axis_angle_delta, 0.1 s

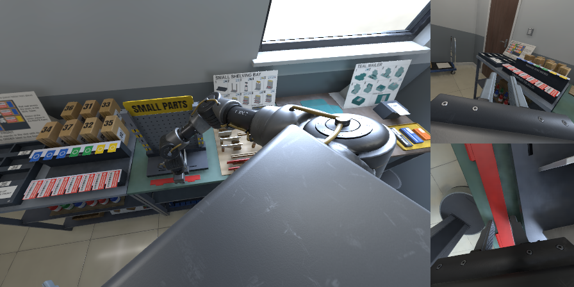R 447 -112 12, 0 0 -100, 83 -56 0, 33. L 348 406 195, 96 29 0, 29 -96 0, 26. Base. Head -41 56. Camera 104 -47 795, 43 -37 -83, -65 -76 0

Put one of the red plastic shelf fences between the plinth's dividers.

right position: 0.0 0.0 0.0; rotation: -0.16 0.95 -0.28 0.1; gripper: 1.5
left position: 0.0 0.0 0.0
base: 0.0 0.0 0.0
